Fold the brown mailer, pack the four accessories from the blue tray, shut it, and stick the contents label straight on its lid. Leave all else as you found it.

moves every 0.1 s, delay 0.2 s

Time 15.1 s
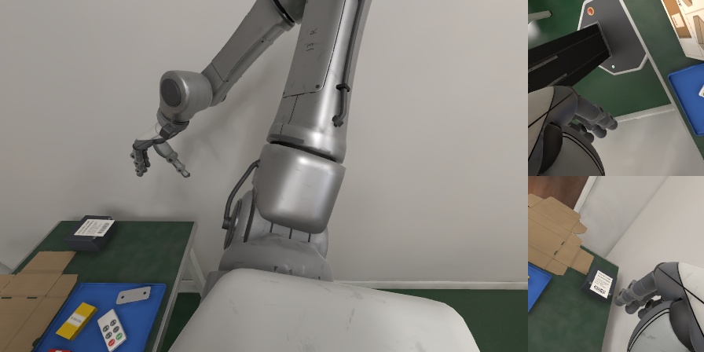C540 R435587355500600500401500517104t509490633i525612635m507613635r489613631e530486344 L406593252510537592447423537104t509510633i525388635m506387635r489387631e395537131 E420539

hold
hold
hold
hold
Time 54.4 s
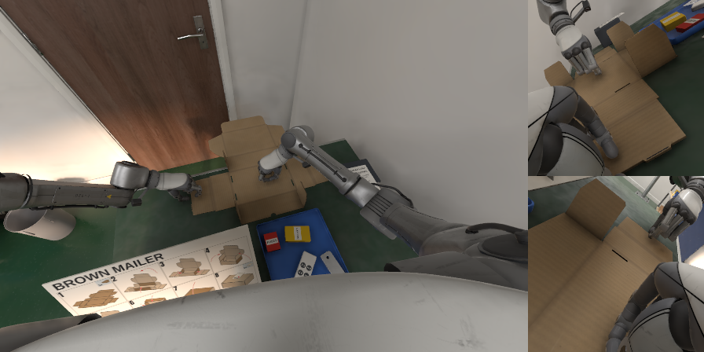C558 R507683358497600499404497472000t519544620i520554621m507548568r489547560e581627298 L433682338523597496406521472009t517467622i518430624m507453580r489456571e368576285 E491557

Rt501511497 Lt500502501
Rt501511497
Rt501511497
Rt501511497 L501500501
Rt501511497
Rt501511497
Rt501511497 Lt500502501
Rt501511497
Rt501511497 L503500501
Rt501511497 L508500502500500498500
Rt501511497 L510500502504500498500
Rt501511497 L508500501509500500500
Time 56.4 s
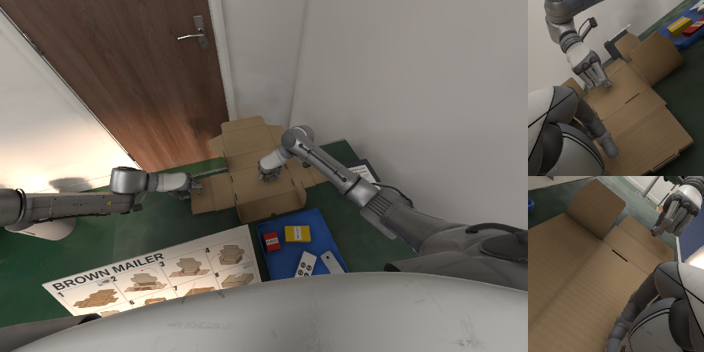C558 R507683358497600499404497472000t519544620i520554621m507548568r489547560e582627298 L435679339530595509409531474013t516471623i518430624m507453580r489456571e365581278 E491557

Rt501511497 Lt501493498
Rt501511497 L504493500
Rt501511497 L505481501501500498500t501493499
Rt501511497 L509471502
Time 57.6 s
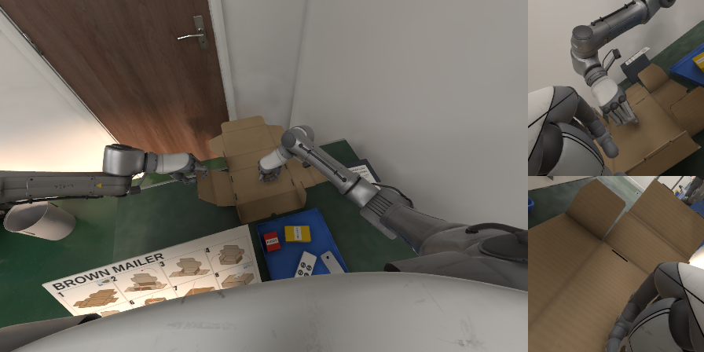C558 R507683358497600499404497472000t519544620i520554621m507548568r489547560e582627298 L447654343533594510409534475007t517465622i518430624m507453580r489456571e362565281 E491557

Rt501511497 L536484509502500493500t500501500
Rt501511497 L537488510503500489500
Rt501511497 L537493511504500487500t500501501
Rt501511497 L537498510504500487500t500501501
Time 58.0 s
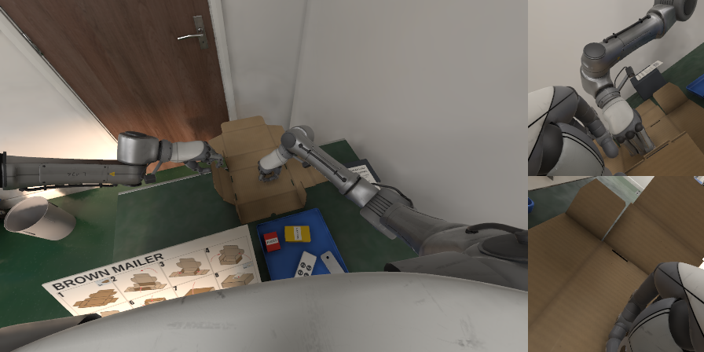C558 R507683358497600499404497472000t519544620i520554621m507548568r489547560e581627298 L462645347538592510411539475008t517466621i518430624m507453580r489456571e365565286 E491557

Rt501511497 L538503510504500487500t500501501
Rt501511497 L538509510504499487500t500501500
Rt501511497 L537514510504499488500t500501500
Rt501511497 L523501506503499491500t500501500
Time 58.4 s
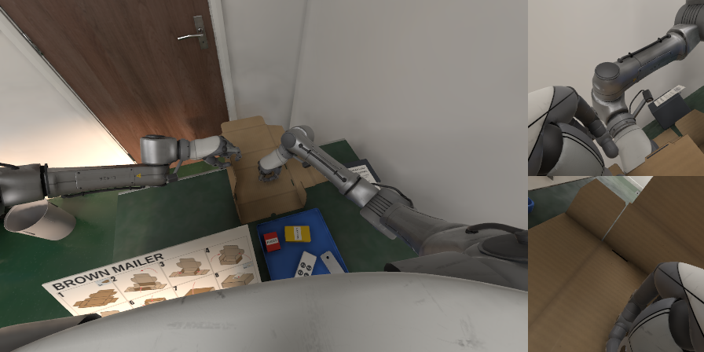C558 R507683358497600499404497472000t519544620i520554621m507548568r489547560e581627298 L478643351555582514420557478009t517467622i518430624m507453580r489456571e372582288 E491557

Rt501511497 L500474499t500501500
Rt501511497 L481461491500500504500
Rt501510497 L471467483497500512500
Rt501511497 L475485477495500516500
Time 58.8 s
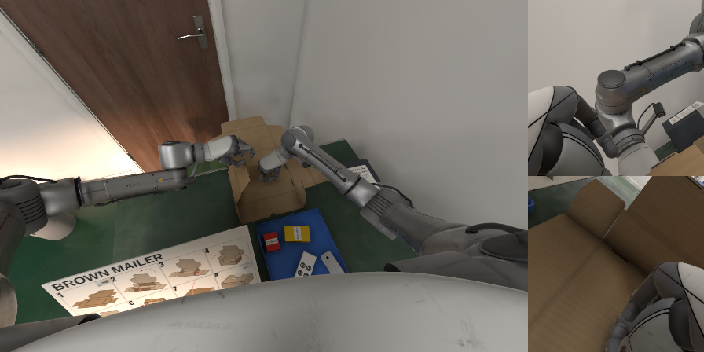C558 R507683358497600499404497472000t519544620i520554621m507548568r489547560e581627298 L487641354564574518429567479010t517468622i518430624m507453580r489456571e377592286 E491557

Rt501511497 L487506472494500518500t500496499i500504498m500500499r500500499
Rt501511497 L497521469494501519500t500499500i500502500m500499500r500501500
Rt501511497 L502529468494501520500t500499500i500501500m500499500r500501500
Rt501511497 L505533467494501520500t500494499i501506498m500500498r500500498
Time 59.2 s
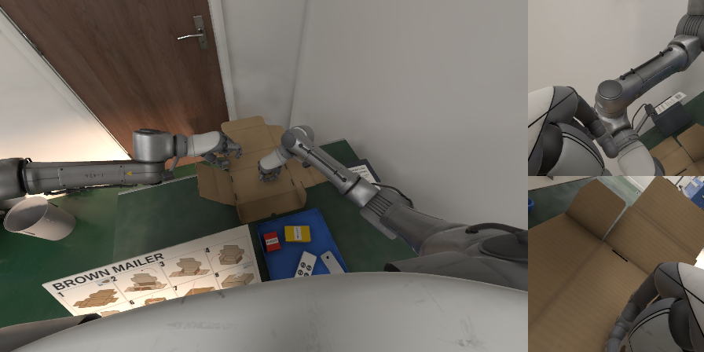C558 R507683358497600499404497472000t519544620i520554621m507548568r489547560e582627298 L477634344547587514416549476009t517468622i518431623m507453580r489456571e367571287 E491557

Rt501511497 L506534467494500519500t500499500i500501500m500500501r500499500
Rt501511497 L506534467494500519500t500496499i501504499m500500499r500499499
Rt501511497 L506534467494501520500t500502501i500498502m500500501r500500501e530490531
Rt501511497 L504525474496501516500e527494525
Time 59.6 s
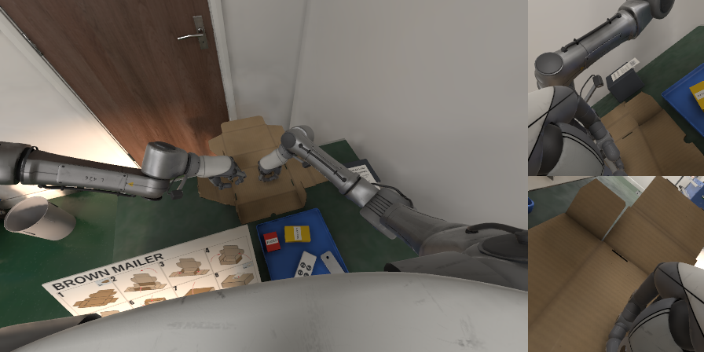C558 R507683358497600499404497472000t519544620i520554621m507548568r489547560e581627298 L477649330521598506406522473003t517463621i519435622m507453579r489457570e373562296 E491557

Rt501511497 L502511487i499498501
Rt501511497 L501502497
Rt501510497
Rt501511497
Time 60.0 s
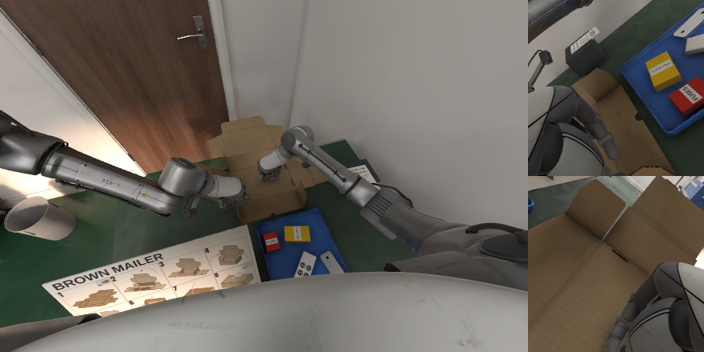C558 R507683358497600499404497472000t519544620i520554621m507548568r489547560e581627298 L478660319500600501404500473005t517465622i519434624m507453580r489457571e381560304 E491557

Rt501511497 L501505500t500499500i500501500
Rt501511497 L502514499
Rt501510497 L502520498
Rt501510497 L502522499
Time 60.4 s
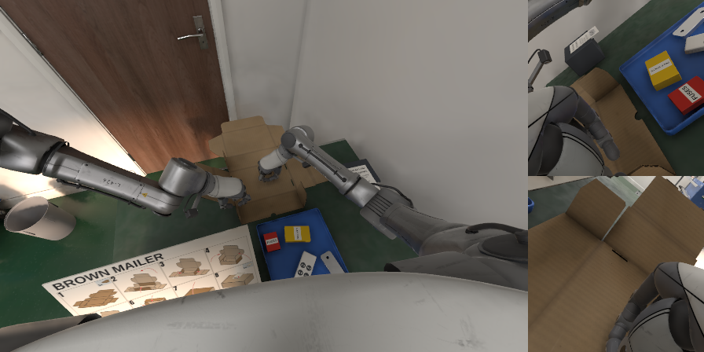C558 R507683358497600499404497472000t519544620i520554621m507548568r489547560e581627298 L478661319500600500404500473006t517465622i518434624m507453580r489457571e382561305 E491557

Rt501511497 L501518499
Rt501511497
Rt501511497
Rt501511497
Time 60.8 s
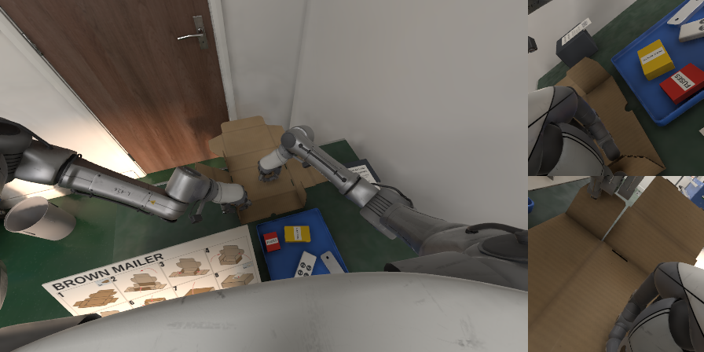C558 R507683358497600499404497472000t519544620i520554621m507548568r489547560e581627298 L478669319500600500404500473005t517464622i518434624m507453580r489457571e383569303 E491557

Rt501510497 Lt501497500i501504500
Rt501511497 Lt501495500i501505500
Rt501511497 Lt501495500i501506500
Rt501511497 Lt501495500i500506500
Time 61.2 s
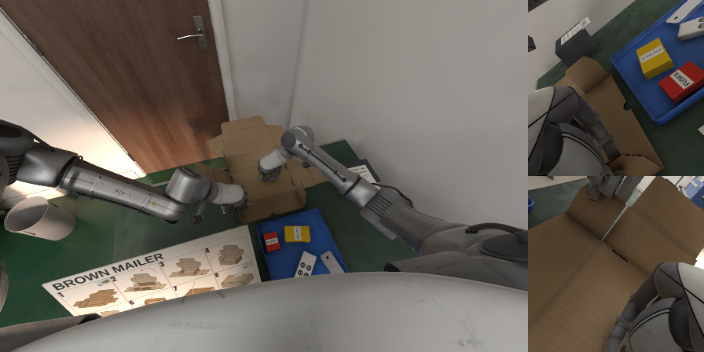C558 R507683358497600499404497472000t519544620i520554621m507548568r489547560e581627298 L478670319500600500404500473002t517463622i519436624m507453580r489457571e383570303 E491557

Rt501511497 Lt501495500i500506500
Rt501511497 Lt500498500
Rt501511497 Lt500496498i501505497
Rt501510497 Lt501490495i502510493m500500497r500500497
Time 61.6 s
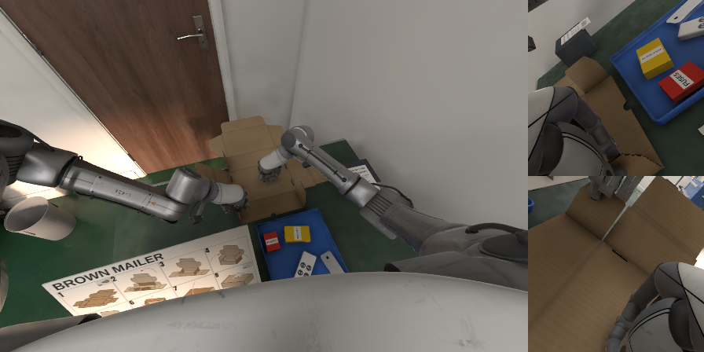C558 R507683358497600499404497472000t519544620i520554621m507548568r489547560e581627298 L478670319500600500404500473000t518458623i519442625m507453580r489457571e383570303 E491557

Rt501510497 Lt501486493i503513491
Rt501511497 L501500500t501487494m500500496r500500497
Rt501511497 Lt501487495i502512493m500500497r500500497
Rt501511497 Lt501487495m500500497r500500497
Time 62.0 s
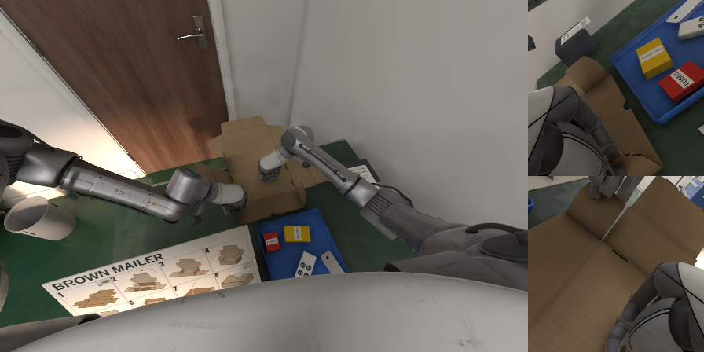C558 R507683358497600499404497472000t519544620i520554621m507548568r489547560e581627298 L478670319500600500404500473000t518457622i520443623m507453577r489457568e383570303 E491557

Rt501511497 Lt501487495m500500497r500500497
Rt501510497
Rt501510497 L499498501m500500497r500499497
Rt501511497 L498495506i494513492m500500497
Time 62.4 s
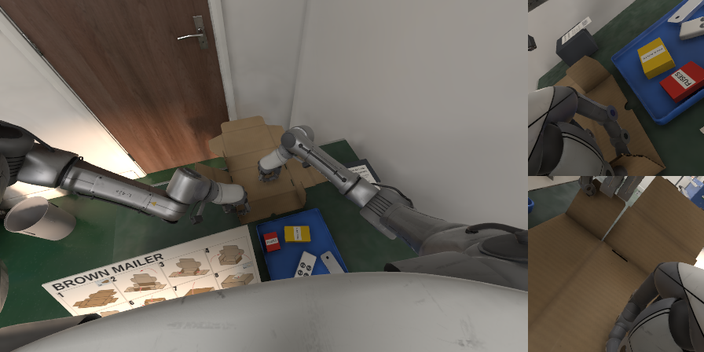C558 R507683358497600499404497472000t519544620i520554621m507548568r489547560e581627298 L478670319501600501404501473000t518458622i529444624m507453573r489457564e383570303 E491557

Rt501511497 L497493511
Rt501511497 L496493515500500501500t503486494m500499498r500499498
Rt501511497 L496494518i502511494m500499498
Rt501511497 L495495521
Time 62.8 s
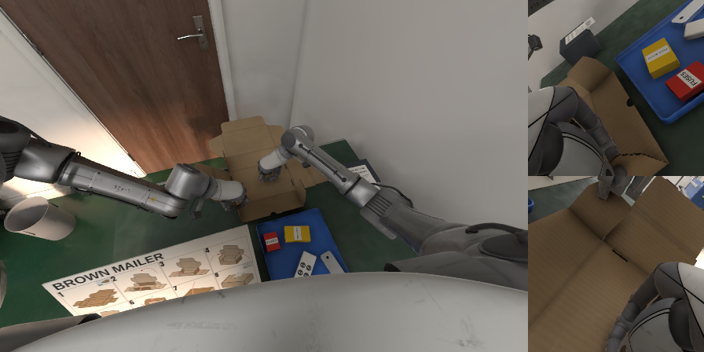C558 R507683358497600499404497472000t519544620i520554621m507548568r489547560e581627298 L478668322501600500404501473000t518457622i520444623m507453570r489456562e383568304 E491557

Rt501510497 L494497524r499498499
Rt501510497 L494499524
Rt501511497 L494503524
Rt501511497 L494506523
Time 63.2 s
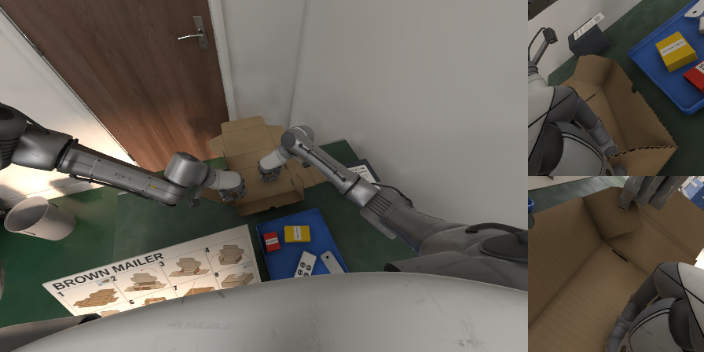C558 R507683359497600499404497472000t519544620i520554621m507548568r489547560e581627299 L476666330500600500404500473000t518457622i520444623m507452568r489454560e385563307 E491557

Rt501511497 L494508522
Rt501510497 L494511521
Rt501511497 L495514519
Rt501511497 L495516517
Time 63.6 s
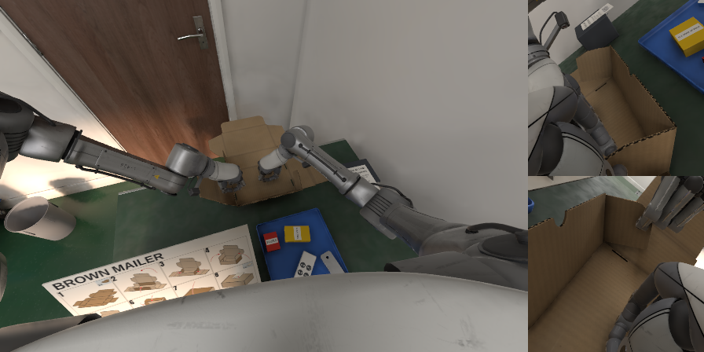C558 R507683358497600499404497472000t519544620i520554621m507548568r489547560e581627298 L474668339500600500404500473000t518457622i520444623m507452568r488453560e388561309 E491557

Rt501511497 L496513512
Rt501510497 L498507506
Rt501510497 Lt502493497i501505497
Rt501511497 Lt500501500i500501500
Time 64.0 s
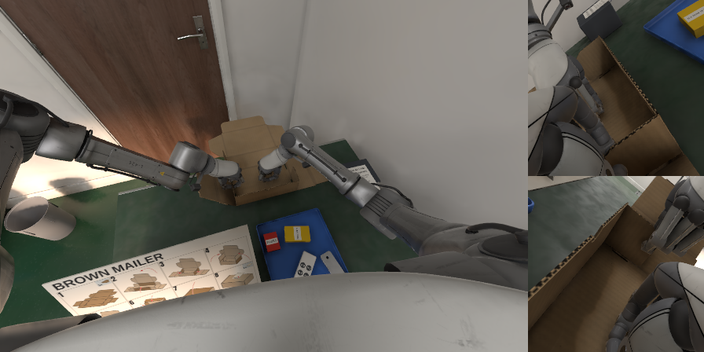C558 R507683358497600499404497472000t519544620i520554621m507548568r489547560e581627298 L472674345500600500404500473000t518457622i520444623m507452568r488453560e391563311 E491557

Rt501511497 Li500499500
Rt501511497
Rt501511497 Lt500501500i500499500
Rt501511497 Li500499500
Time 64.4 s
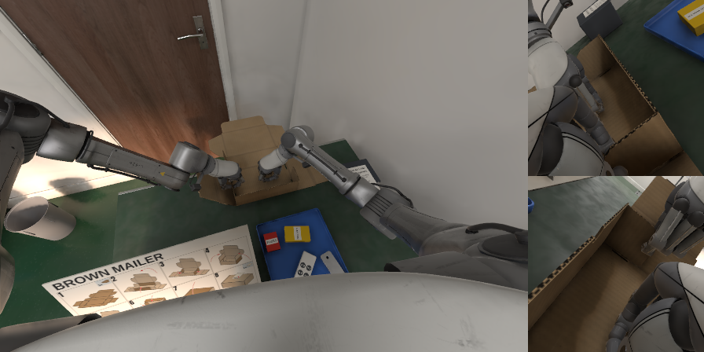C558 R507683358497600499404497472000t519544620i520554621m507548568r489547560e581627298 L472674345500600500404500473000t518459622i520442623m507452568r488453560e391564311 E491557

Rt501510497 Lt499505500i499495500m500500501
Rt501510497 Lt499506500i499492500m500501506r500502505
Rt501511497 Lt499504500r501503507
Rt501511497 Lm500500507r501502508
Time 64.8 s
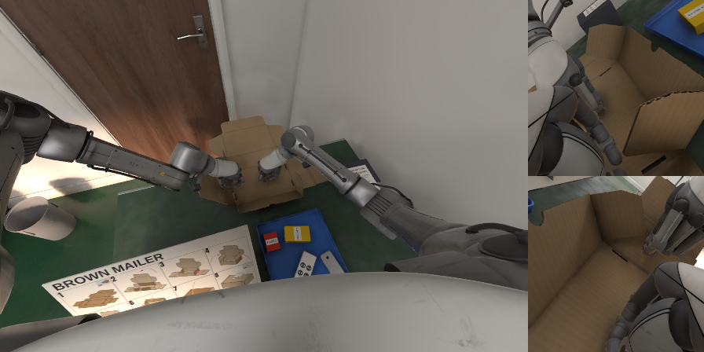C558 R507683358497600499404497472000t519544620i520554621m507548568r489547560e581627298 L472674345500600500404500473001t518462622i519439623m507452569r488453560e391564311 E491557

Rt501511497 L501489499502500501500m499500506r500501506
Rt501511497 L501469497505500501500m499500505r500501504
Rt501510497 L500458501508500502500
Rt501510497 L497461512509500503500m500500502r500500501
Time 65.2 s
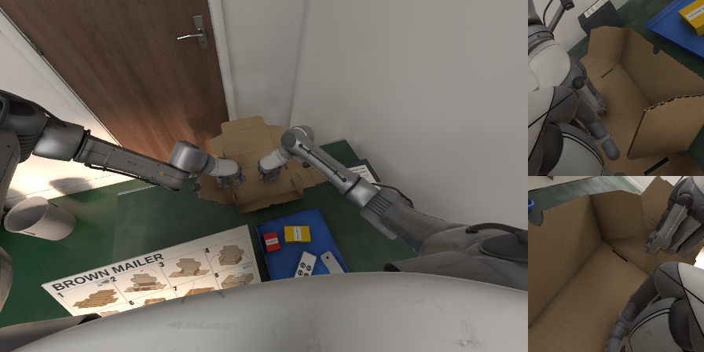C558 R507683358497600499404497472000t519544620i520554621m507548568r489547560e581627298 L472670345499600502404500473005t517465622i519433623m507453578r489456569e391563310 E491557

Rt501511497 L493472526509500503500
Rt501511497 L490485538509501503500
Rt501511497 L488495543509500503500t500501500
Rt501510497 L487501545509500502500
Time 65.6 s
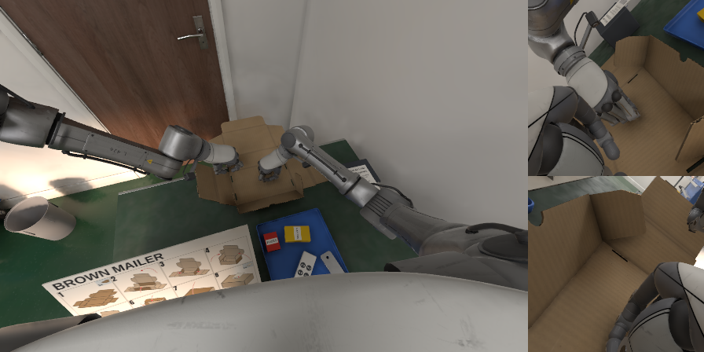C558 R507683358497600499404497472000t519544620i520554621m507548568r489547560e581627298 L469656353495599516404500473005t517465622i519433623m507453580r489456571e386552309 E491557

Rt501510497 L487507543508500502500
Rt501511497 L486512542509500503500
Rt501511497 L489511532507500502500
Rt501511497 L495506515504500501500
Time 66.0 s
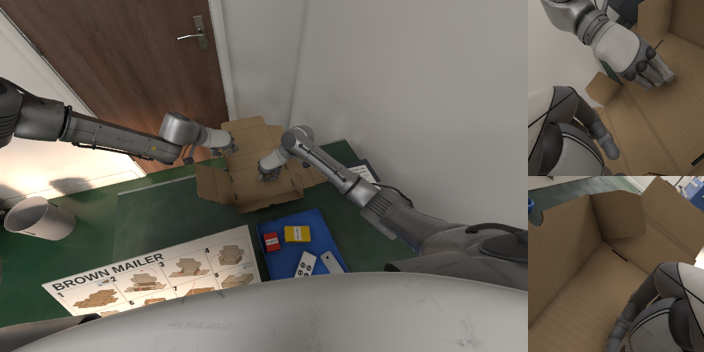C558 R507683358497600499404497472000t519544620i520554621m507548568r489547560e581627298 L464657373492596528404500473006t517466622i519433623m507453580r489456571e389554311 E491557

Rt501511497
Rt501510497
Rt501510497
Rt501511497 L501505500t500498500i500501500
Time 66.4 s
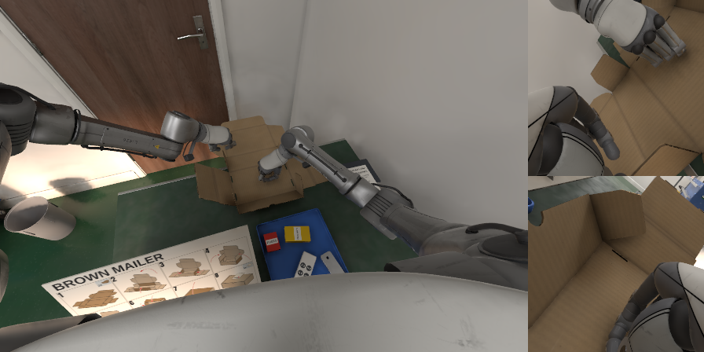C558 R507683358497600499404497472000t519544620i520554621m507548568r489547560e581627298 L461659379491594533404500473006t517466622i519433623m507453580r489456571e391559311 E491557

Rt501511497 L501515499t500495499i500504499m500500498r500500499
Rt501511497 L501521499t500499500i500501500m500499500r500500501
Rt501510497 L500523499m500500501r500500501
Rt501511497 L500518499
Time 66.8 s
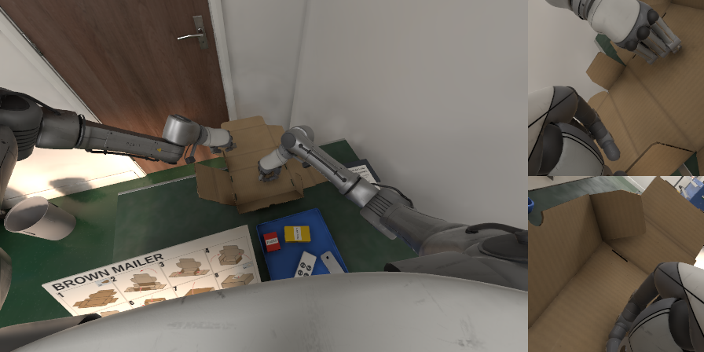C558 R507683358497600499404497472000t519544620i520554621m507548568r489547560e581627298 L461664379491594533404500473002t517463622i519435623m507453579r489456571e391562311 E491557

Rt501511497
Rt501511497 L501501499
Rt501511497
Rt501510497 Lt501496500i500503500
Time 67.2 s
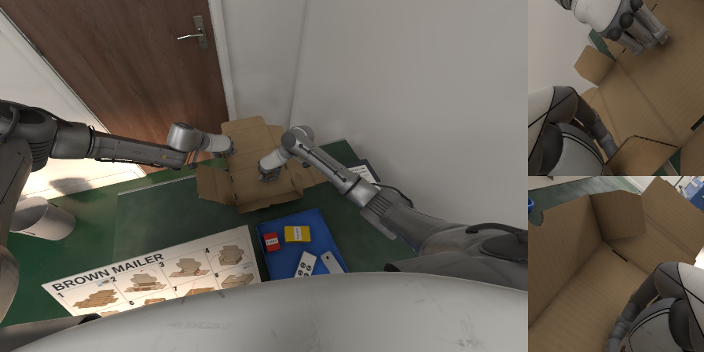C558 R507683358497600499404497472000t519544620i520554621m507548568r489547560e581627298 L461670379491594533404500473004t517464622i519434624m507453580r489456572e392569310 E491557

Rt501510497 Lt501495500i500505500
Rt501511497 Lt501495500
Rt501511497 Lt501495500i501505500
Rt501511497 Lt501495500i501505500
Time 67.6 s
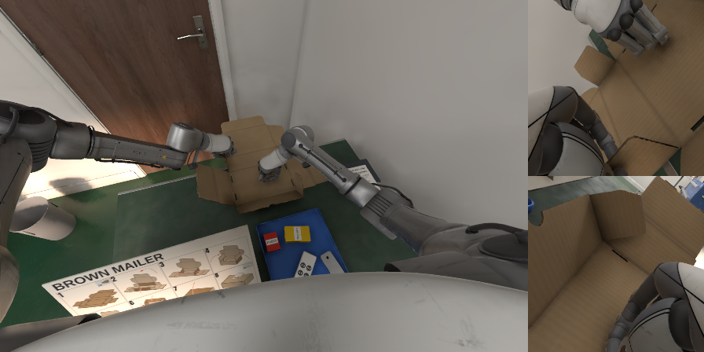C558 R507683358497600499404497472000t519544620i520554621m507548568r489547560e581627298 L461670379491594533404500473000t518460622i519437624m507453580r489456572e392569310 E491557

Rt501511497 Lt501495500i501505500
Rt501511497 Lt500498499i500502499
Rt501510497 Lt501493496i501507495m500500498r500500497
Rt501510497 Lt501488494i502512492m500500496
Rt501511497 Lt501487494i502513493r500500497
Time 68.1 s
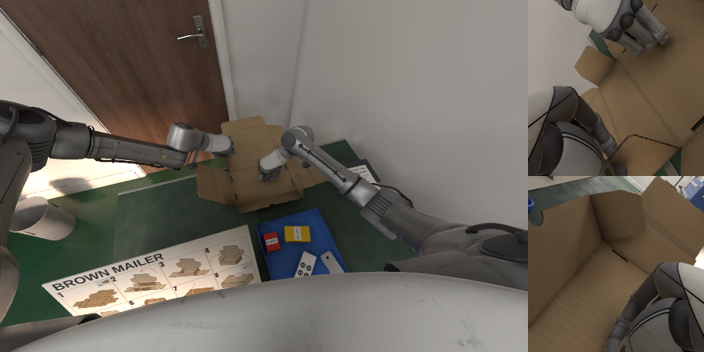C558 R507683358497600499404497472000t519544620i520554621m507548568r489547560e581627298 L461669379491594533404500473000t518457623i520441625m507453580r489456572e392569310 E491557

Rt501511497 L502498497t501487495i502512494m500500497r500500497
Rt501511497 L503495493t501487495m500500497r500500497
Rt501511497 L504493489t501487495m500500497r500500497
Rt501511497 L505492485t501487494m500500497r500499497
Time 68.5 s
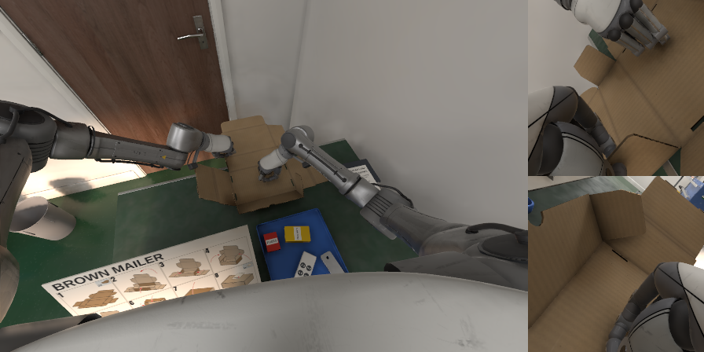C558 R507683358497600499404497472000t519544620i520554621m507548568r489547560e581627298 L462669379491594533404500473000t519456622i519442623m507453576r489456568e391569309 E491557

Rt501511497 L506493482t501488494m500500497r500499497
Rt501510497 L507494480t501488494i503512493m500500497r500499497
Rt501510497 L508496478t501488494m500500497r500499497e495498497
Rt501511497 L508499477t501488494m500499497e496500497
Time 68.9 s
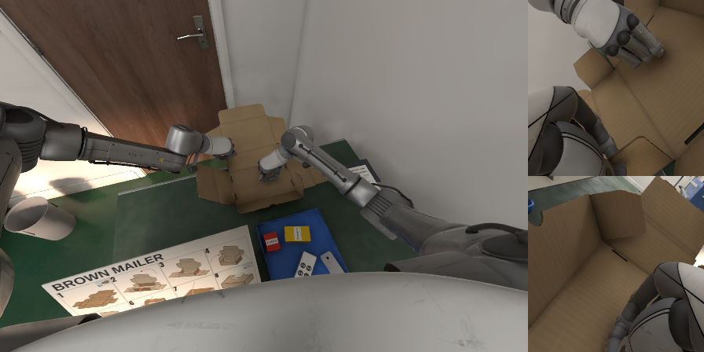C558 R507683358497600499404497472000t519544620i520554621m507548568r489547560e581627298 L463667373490594533404500473000t519455622i519441624m507453572r489455564e389567308 E491557

Rt501511497 L509502477t501488494r500499499
Rt501511497 L509504478t501488494m500499499r500499499
Rt501511497 L508507478t501488495m500499499
Rt501511497 L508510479
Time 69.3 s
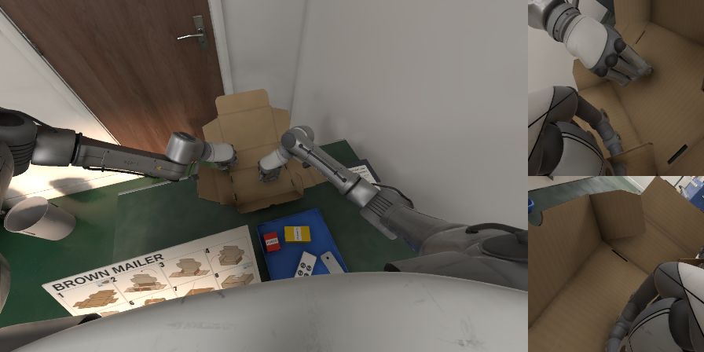C558 R507683358497600499404497472000t519544620i520554621m507548568r489547560e582627298 L466666365490594534404500473000t519455622i523441624m507452568r489454561e386568306 E491557

Rt501511497 L507512480
Rt501511497 L507514481
Rt501511497 L506512486
Rt501511497
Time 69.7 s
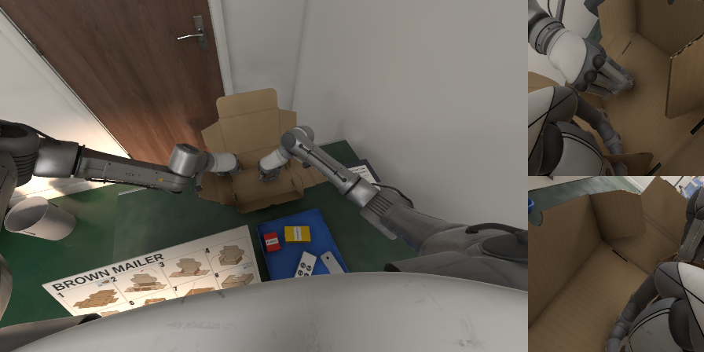C558 R507683358497600499404497472000t519544620i520554621m507548568r489547560e581627298 L468670357490594534404500473000t519455622i524441624m507451568r489454560e385573303 E491557

Rt501511497 L503502496
Rt501511497
Rt501511497
R501500500500500500500t501511497 Li498513492
